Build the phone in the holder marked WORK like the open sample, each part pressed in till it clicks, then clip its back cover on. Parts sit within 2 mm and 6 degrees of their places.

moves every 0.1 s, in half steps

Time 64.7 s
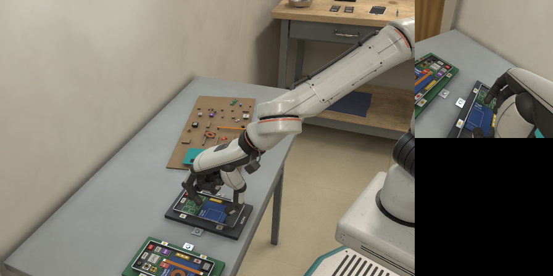C534 R497665417494599489409499542036t522527666i521607667m509562603r485558589l469556580e626566443

R504500524500496500500t502511489i502490489
R507498544500492500500t502511490i502489491
R509496568500488500500t502509496i502490497
R510496581500484500500i501490500
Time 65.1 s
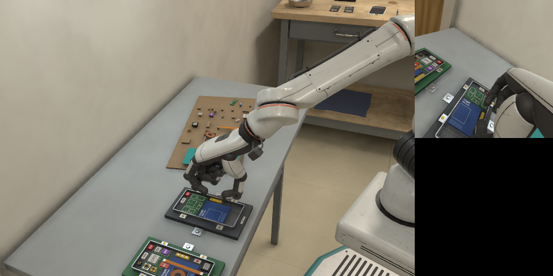C534 R498665425495599489407499536019t524538655i524595657m509562605r486558594l470555585e629566444

R511496585500482500500t501503500i502488500
R510496586501482501500t500504500i500495500
R510496583501482501500t500508500i501495499
R511496579500482500500t500509500
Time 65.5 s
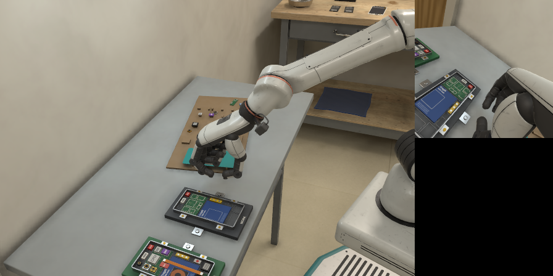C534 R500665443496599488403499523009t524543655i525586657m509562605r485558594l470555585e633566445

R513494581500482500500t500503498i501492497m500500498r500500498l500501498
R511494582503480500500t500499500i500498500m499500500r500499500l500501500
R510496583503478500500t500502500m500500501
R510496589501476499500t501507498i501495498m500500499r500500499l501500499
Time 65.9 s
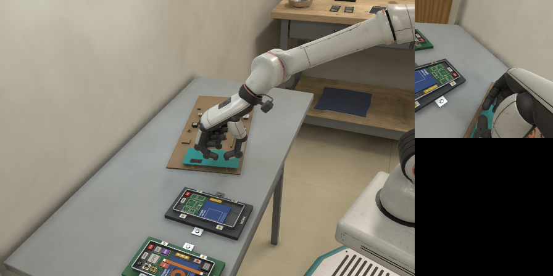C534 R503664464498599488400499506002t524548654i526582656m509562605r486557594l469556585e631566446

R513494598501474499500t502516493i503486493m500500495r500500496l501501496
R514494602501472501500t500501500i500499500m499500500r500501500l501500500
R513494606501470501500t499496503i498507503m500500503r500500502
R513496609501468499500i498509504m500500503
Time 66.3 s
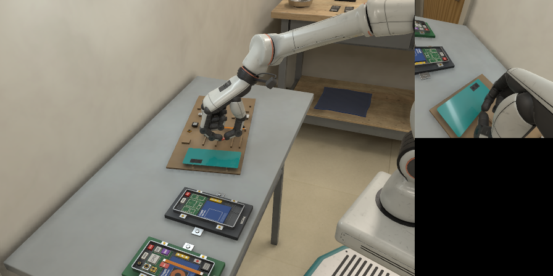C534 R505662483500599489401498488000t525553653i527578655m509562604r486557593l470556584e623567452

R514496610501468499500m500500501
R514496607501468499500
R513496609501466499500
R513498609501464499500
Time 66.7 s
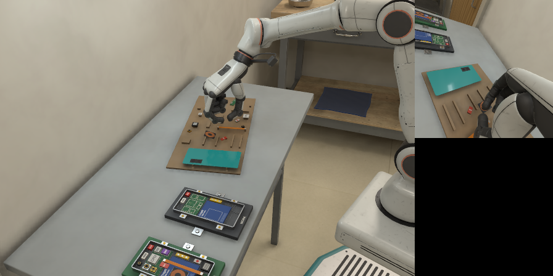C534 R508661510503599490408499460000t524551655i526583656m509562605r486557594l470556584e610572465

R513500609501464499500
R513502606503464500500
R513504603503464500500
R513506598503464497500
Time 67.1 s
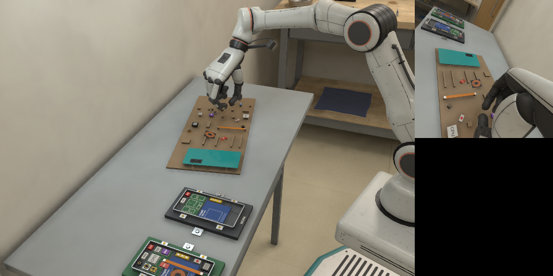C534 R511662533504600492422498437000t524551655i526583656m509562605r486557594l470556584e599583484

R513508592503464497500
R510512581501466499500
R507514566501470499500
R507516555503474497500
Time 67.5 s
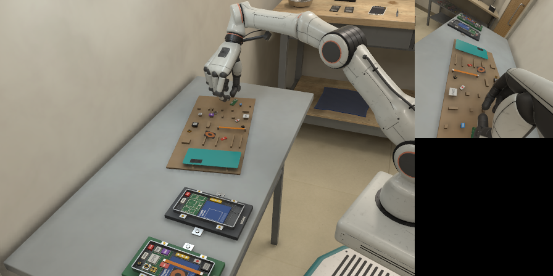C534 R513664550505600494440499420000t524551655i526583656m509562605r486557594l470556584e590601501

R506518542503478497500
R504520533501480499500
R501518518501486499500
R501516504
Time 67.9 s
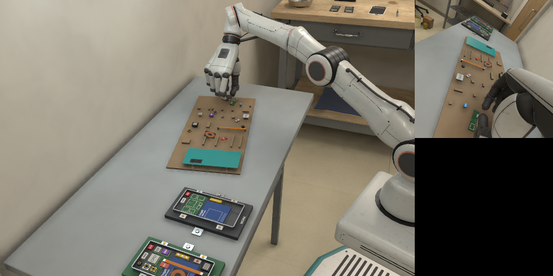C534 R513668557506600495450499414000t524551655i526583656m509562605r486557594l470556584e584619510

R500508494
hold
R501500499
hold
hold
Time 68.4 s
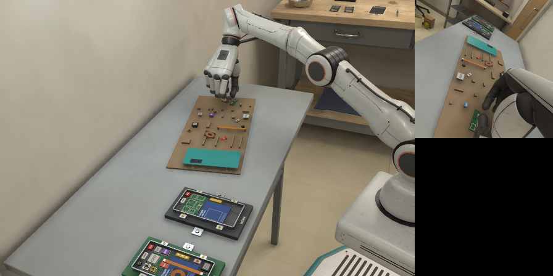C534 R513669556507600496450500414000t524551655i526583656m509562605r486557594l470556584e584619509

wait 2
R501498496
hold
R503498497
hold
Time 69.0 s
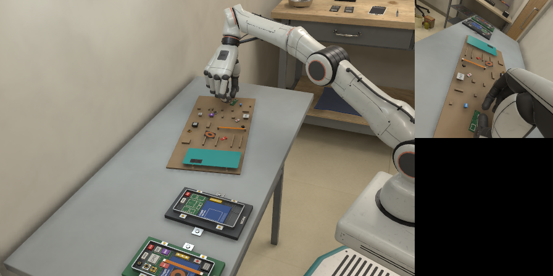C534 R513669556507600496450500414000t524551655i526583656m509562605r486557594l470556584e584618509

hold
R507504496
R511512494
R508512497501500499500
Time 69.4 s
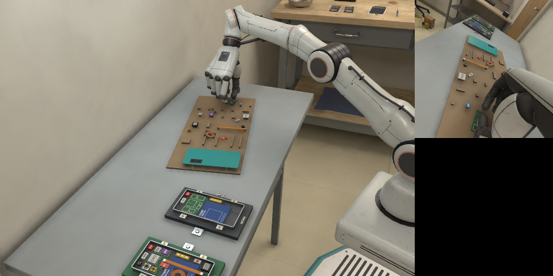C534 R515671556507600496450500414000t524551655i526583656m509562605r486557594l470556584e585615508

R504512499
R501510499500500500500
hold
hold
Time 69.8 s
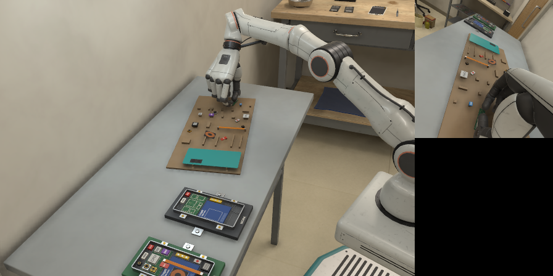C534 R515673556507600496450500414000t524551655i526583656m509562605r486557594l470556584e585615508

hold
R501500499t500506500i500495500
hold
Rt500506500
Rt500504500i500495500
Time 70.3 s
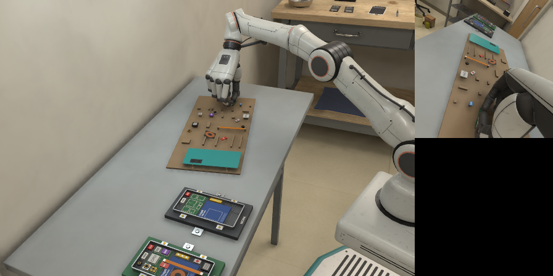C534 R515673556507600496450500414000t524555655i526580657m509562605r486557594l470556584e585615508

Rt500501499i500498499m500500499r500500499l500500499
Ri501497498m500500496r500501496l500500497
Rm500500496r500500496l500500496
Rm500500496r500500496
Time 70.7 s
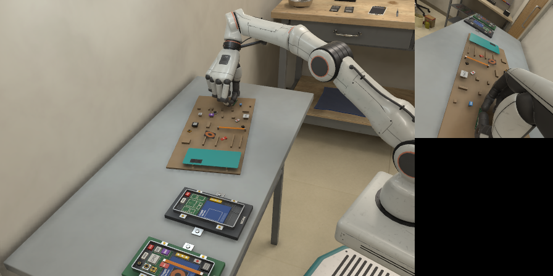C534 R515673556507600496450500414000t524554655i526579657m509562601r486557590l470556581e585615508

R501496499m500500496r500501496l500501497
R501490499
R501484499
R503478497
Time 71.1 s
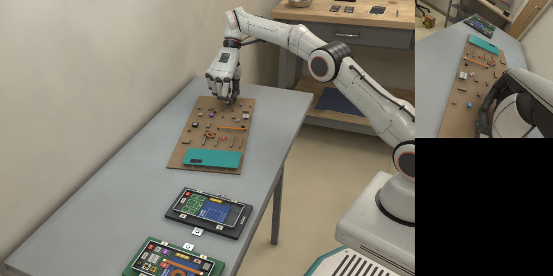C534 R515671556507600496450500414000t524554655i526579656m509562598r486558587l469557579e585615508

R503480494500506500500
R501482487500514500500
R501484479500522500500
R501482467500530500500
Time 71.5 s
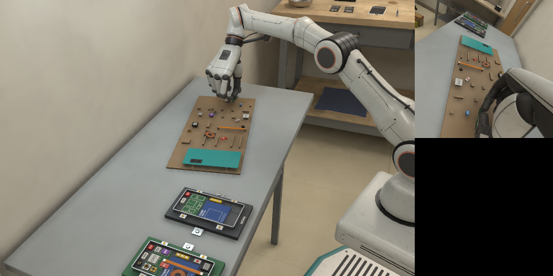C534 R515667552508600495439501421000t524554655i526579656m509562598r486558587l469557579e588607504

R503480458501536501500
R501482451501538501500
R500484446500538503500t501502498i500499499m500501499r500500499l501500499
R500486443500536503500
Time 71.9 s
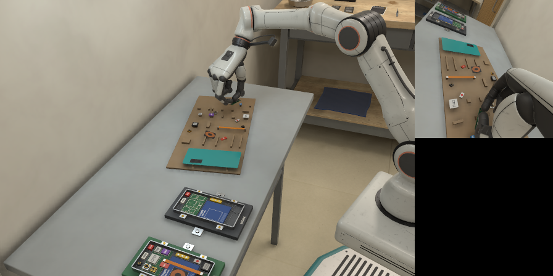C534 R514664542506600493419501441000t524554655i526579656m509562597r486558587l470557578e597589492

R501486442501536501500
R501488439501538501500
R500488438501538501500
R501488436501536501500
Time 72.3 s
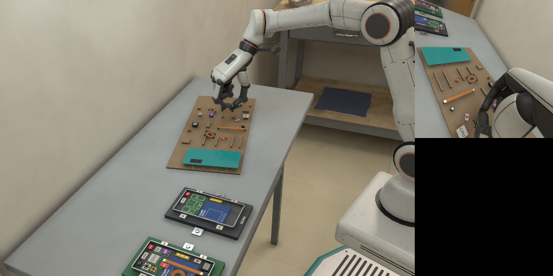C534 R514663530504600492407501463000t525554654i526579656m509563597r486558586l470557578e607576477

R500490435501536501500
R500492435500536503500
R501492434501536501500
R503492432501536501500
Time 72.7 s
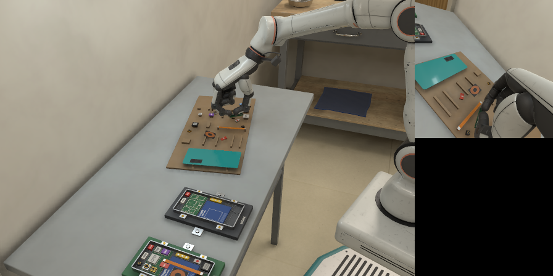C534 R514661514501600492400501493000t525554654i526579656m509563597r486558586l470557578e617569462

R501492434501536501500
R501494431500538500500
R500494432500536500500
R500494435500534500500
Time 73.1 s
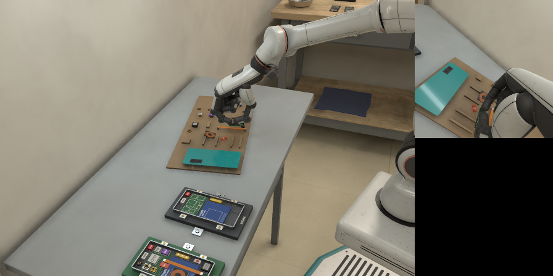C534 R513660501499600491402500518000t525554654i526579656m509563597r486558586l470557578e628566449

R501496439500532500500
R501498442500532500500
R500498446500530500500
R499498445500528500500
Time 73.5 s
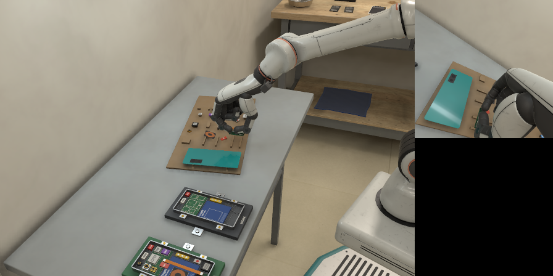C534 R513660487497600492410500543000t525554654i526579656m509563597r486558586l470557578e637566444

R500498446500528500500
R500496446500530500500
R500498443500530500500
R499498442500532500500
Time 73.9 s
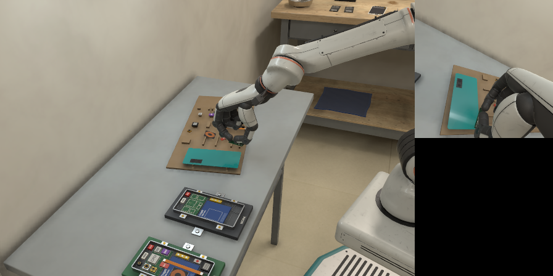C534 R513660475494600494421500562000t525554654i526579656m509563597r486558586l470557578e642566443

R499500439499534499500
R500502435499536499500
R500502432500538500500
R499500434500538500500
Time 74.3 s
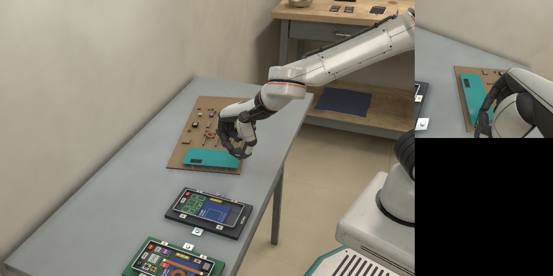C534 R512660461492600496442499581000t525554654i526579656m509563597r486558586l470557578e640566445

R497502435499536499500
R499504434497536497500
R500504435497538497500
R500504435499538499500
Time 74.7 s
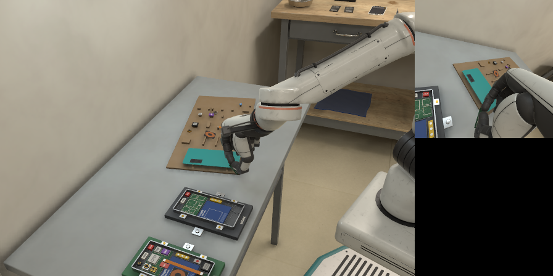C534 R512660447491600498467499594000t525554654i526579656m509563597r486558586l470557578e630566444

R499506436499536499500
R500508438497536497500
R501508439497538497500
R500508441497538497500
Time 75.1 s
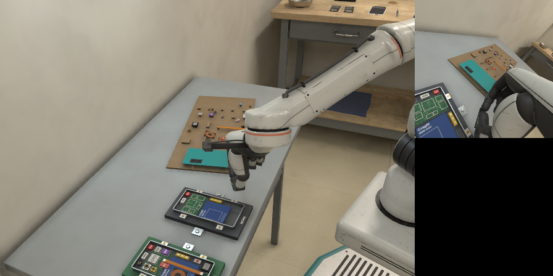C534 R511661435490599500491499600000t525554654i526579656m509563597r486558586l470557578e618568439

R500508441497536497500
R499510442497538497500
R499512445497538497500
R499512451497536497500
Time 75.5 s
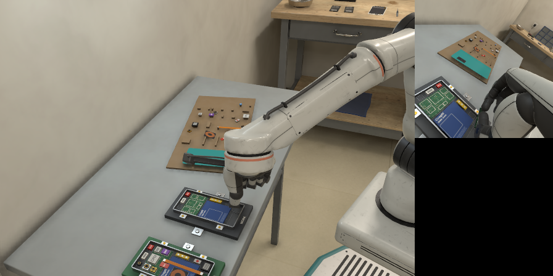C534 R511663421491600503522499598000t525554654i526579656m509563597r486558586l470557578e605572431

R501512456497536500500
R501514462497534500500
R500512472497528497500
R501510482497522497500
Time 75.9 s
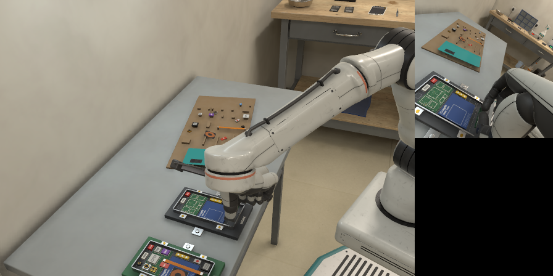C534 R511666413492600505544499590000t525554654i526579656m509563597r486558586l470557578e596577425

R501512493
R501512499497504500500
R501508501
hold
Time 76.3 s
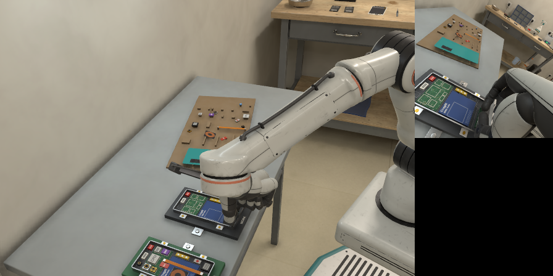C534 R511668412492600505547500588000t525554654i526579656m509563597r486558586l470557578e594579424

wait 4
R500500503
hold
hold
hold
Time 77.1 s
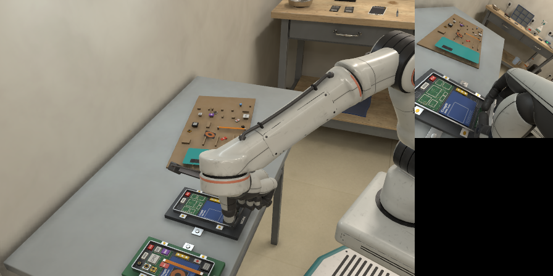C534 R511668413492600504547500588000t525554654i526579656m509563597r486558586l470557578e594579424

R503502503500496506500
R503506503500494508500
R504508501
R503506500
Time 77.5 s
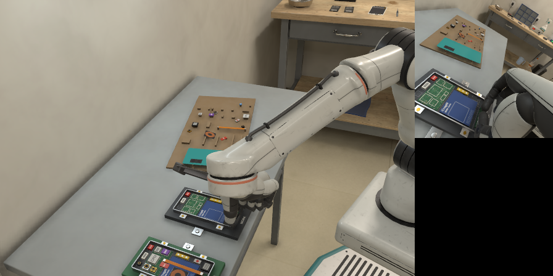C534 R511669413488599504545502589000t525554654i526579656m509563597r486558586l470557578e596577425

R501506501
R501504501
hold
hold
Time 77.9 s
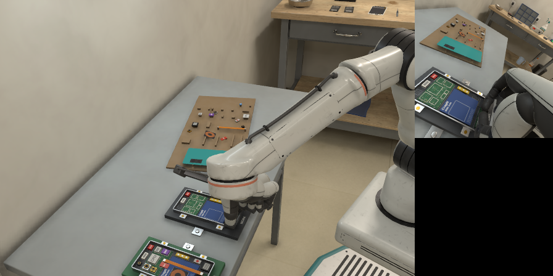C534 R511671413488599504545502589000t525554654i526579656m509563597r486558586l470557578e596577424

hold
Rt500501500i500499500
Rt501500500i500499500
R501494501t500499500i500501500
R501486501t500498500i500502500
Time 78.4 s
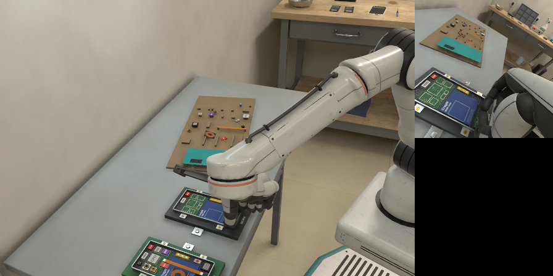C534 R511670413488599504545502589000t525554654i526579656m509563597r486558586l470557578e596577425

R501480501499496501500
R504478501500486500500m500500503r500500503l500500502
R507476504500476500500m500498505r500498504
R508474506500468500500m500498505r500499506l500500504
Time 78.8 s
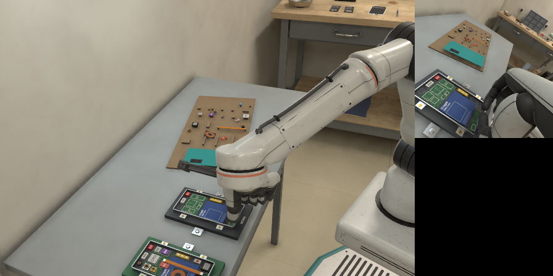C534 R511665413488599502533502595000t525552654i526581657m509561600r486557589l469557580e600575426

R510476507501466499500m500499505r500500503
R511480506501464499500r500500503
R513484507500464500500r500500502l500499502
R513486507500464500500m500501502
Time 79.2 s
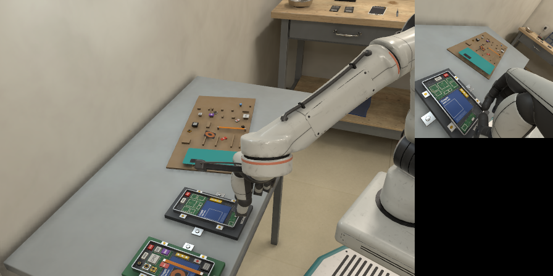C534 R514661414488599499506502600000t525552654i526581657m509561604r486557593l469556583e609571431

R513488507501466499500
R513490507501466499500l501499501
R514492508500464500500
R514492508500464500500l501500501
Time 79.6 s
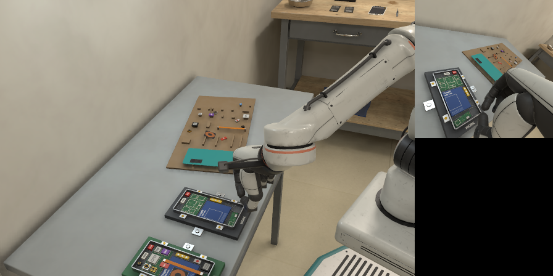C534 R516660415490599497478501598000t525552654i526581657m509562605r486557594l470555584e619568436

R514492508500464500500
R514494508501466501500
R514496508501466501500
R516496507501464499500
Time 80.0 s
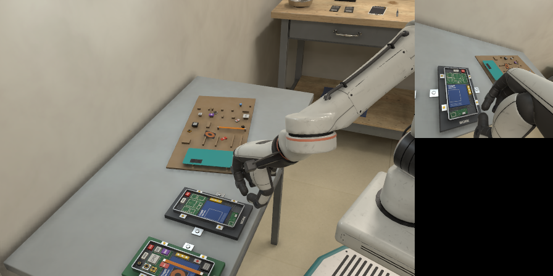C534 R519659417491600495453500588000t525552654i526581657m509562605r486557594l470556585e629566442

R517496508501464499500
R517496511500464500500
R517496511500466500500
R517496508500468500500
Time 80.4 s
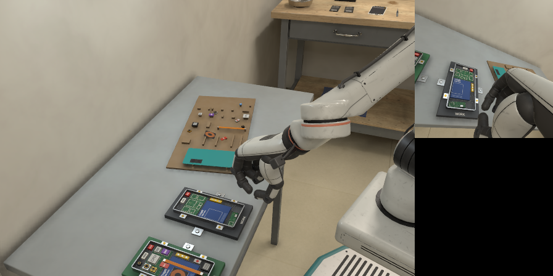C534 R522658418494600494433500574000t525552654i526581657m509562605r486557594l470556585e640566448

R516498507500472500500
R513500507500480500500
R508498506500488503500
hold
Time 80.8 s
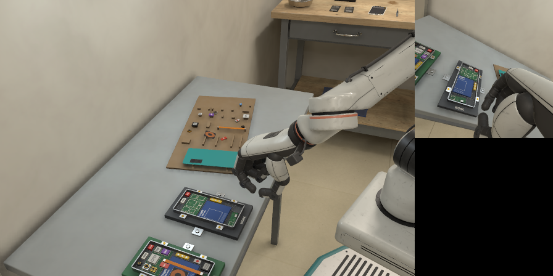C534 R525658419494600493422499562000t525552654i526581657m509562605r486557594l470556585e646567451

R501498501500500500500
hold
hold
Rt505502501i499504502m500500501
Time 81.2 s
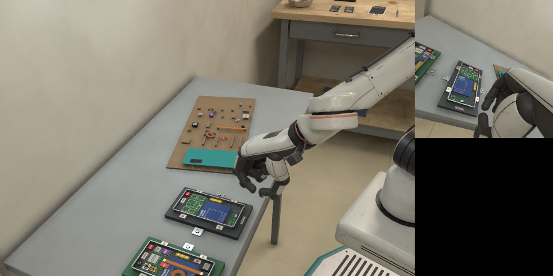C534 R525658419494600494422499562000t525552654i526581657m509562605r486557594l470556585e646567451

Rt533517501i497527513m499501521r500499507l500500502
Rt557539491i498578509m496543565r497513549l499500520
Rt560560473i504601490m493617562r491573576l489530556
Rt533569457i513589470m498644521r489636545l475590553
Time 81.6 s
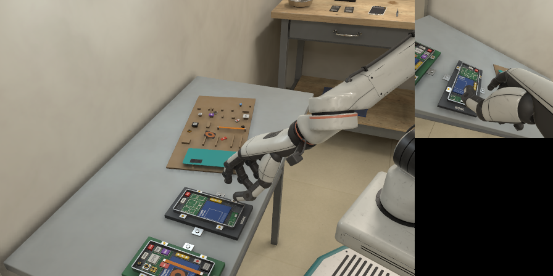C534 R524658419494600494422499563034t590598641i526672662m503636680r480593663l467566627e646567451

Rt499561456i512541477m501608480r491627503l474610519
Rt487538471i509513489m503545475r498573474l481582486
Rt492514487i502496504m501509493l495530483
Rt497490508i492468525m500469519r502491506
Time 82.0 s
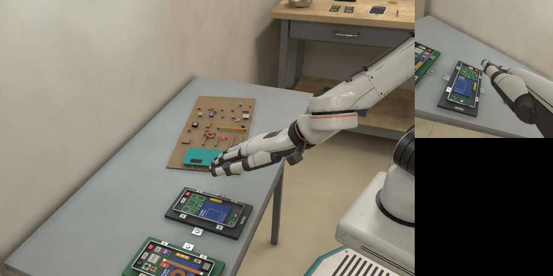C534 R525658419494600494422499563036t583647604i537697645m506711652r475697647l443665630e646567451

Rt492467519i487420538m499401522r503439524l504471516
Rt476448520i489390528m502362474r508378497l515420511
Rt459437504i497405508m503390435r509379445l524395470
Rt461449494i501446495m504450435r507425430l519422446
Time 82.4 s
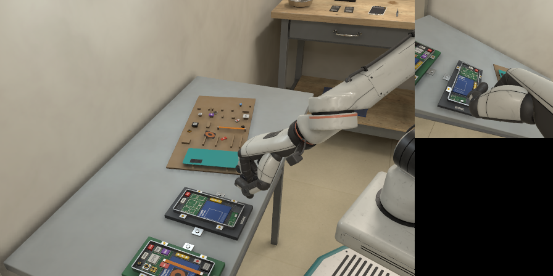C534 R525658419494600494422500563000t560597624i523589682m507571638r483577647l455584640e646567451

Rt473468491l513471446
Rt488488495m501499491l505497476
Rt491497495i500497499r500500492l502501491
R493500504t496499497m500500498r500501493
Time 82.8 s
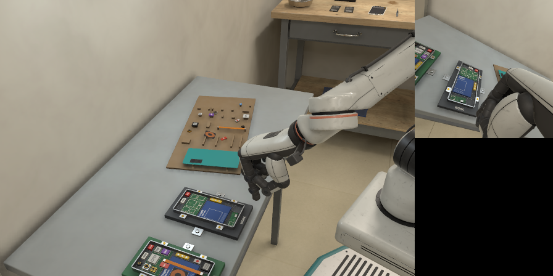C534 R524658419494600494422499563000t532563617i524569677m509562606r486556597l468555586e646567451

R480500506499498501500t497499497
R459498507500494503500l500500499
R436496510501490507500t499500498
R418496511501486510500
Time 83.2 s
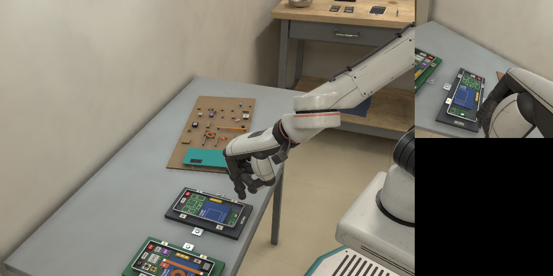C534 R516658421493600494419498559000t530562615i525567677m509562606r486557594l469555585e641566448

R404494514503484511500
R400498516501482513500
R402508516501480516500
R425518513501484516500
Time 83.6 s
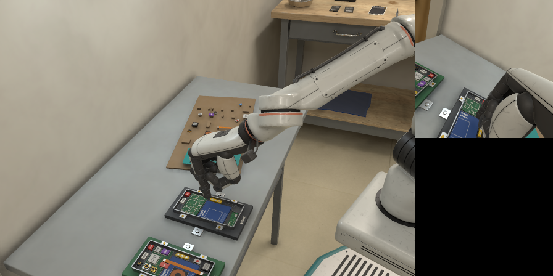C534 R492659424486599494412490546000t530562614i525567677m509562606r486557594l469555585e628566443

R452526509499488513500
R477524506499492510500
R493516504
R500506500
